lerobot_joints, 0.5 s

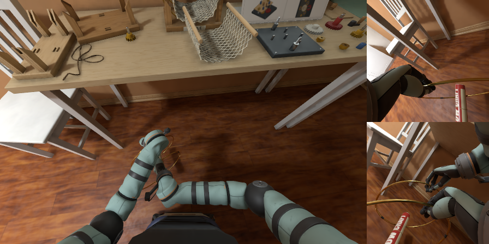R joints 57 12 -80 84 -6 -72 115, 453 134 414, 21 27 -94, 92 27 28, 0, tips 11 48 99, 17 35 102, 3 38 104. L joints 39 2 -14 89 12 -122 132, 542 171 425, -1 -9 -100, -35 -93 9, 0, tips 10 -43 102, 18 -40 104, 3 -44 106. Torso joints 26. Base. Head 0 32. Camera 324 1 1064, 49 0 -87, 0 -100 0
{"right_j1.pos": 57.5, "right_j2.pos": 11.5, "right_j3.pos": -80.0, "right_j4.pos": 84.3, "right_j5.pos": -6.0, "right_j6.pos": -71.8, "right_j7.pos": 115.4, "right_grip.pos": 0, "right_thumb_x.pos": 10.8, "right_thumb_y.pos": 47.9, "right_thumb_z.pos": 99.3, "right_index_x.pos": 17.0, "right_index_y.pos": 34.9, "right_index_z.pos": 102.1, "right_middle_x.pos": 2.7, "right_middle_y.pos": 37.8, "right_middle_z.pos": 104.5, "left_j1.pos": 38.8, "left_j2.pos": 2.3, "left_j3.pos": -14.0, "left_j4.pos": 89.5, "left_j5.pos": 12.1, "left_j6.pos": -121.7, "left_j7.pos": 131.9, "left_grip.pos": 0, "left_thumb_x.pos": 9.6, "left_thumb_y.pos": -42.5, "left_thumb_z.pos": 102.3, "left_index_x.pos": 18.1, "left_index_y.pos": -40.0, "left_index_z.pos": 104.4, "left_middle_x.pos": 2.8, "left_middle_y.pos": -44.3, "left_middle_z.pos": 106.2, "t1.pos": 26.2, "forward.pos": 0.0, "left.pos": 0.0, "turn_left.pos": 0.0, "pan.pos": 0.0, "tilt.pos": 32.0}

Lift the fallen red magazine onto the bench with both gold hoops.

{"right_j1.pos": 58.6, "right_j2.pos": 12.3, "right_j3.pos": -79.8, "right_j4.pos": 88.2, "right_j5.pos": -3.4, "right_j6.pos": -74.3, "right_j7.pos": 114.4, "right_grip.pos": 0, "right_thumb_x.pos": 15.7, "right_thumb_y.pos": 60.1, "right_thumb_z.pos": 92.3, "right_index_x.pos": 16.3, "right_index_y.pos": 25.5, "right_index_z.pos": 97.4, "right_middle_x.pos": 4.5, "right_middle_y.pos": 30.6, "right_middle_z.pos": 100.3, "left_j1.pos": 38.1, "left_j2.pos": 0.8, "left_j3.pos": -12.2, "left_j4.pos": 93.5, "left_j5.pos": 11.6, "left_j6.pos": -125.8, "left_j7.pos": 131.3, "left_grip.pos": 0, "left_thumb_x.pos": 9.5, "left_thumb_y.pos": -52.4, "left_thumb_z.pos": 98.3, "left_index_x.pos": 17.2, "left_index_y.pos": -34.6, "left_index_z.pos": 101.8, "left_middle_x.pos": 3.6, "left_middle_y.pos": -37.0, "left_middle_z.pos": 102.5, "t1.pos": 26.2, "forward.pos": -0.1, "left.pos": 0.1, "turn_left.pos": 0.0, "pan.pos": 0.1, "tilt.pos": 32.1}
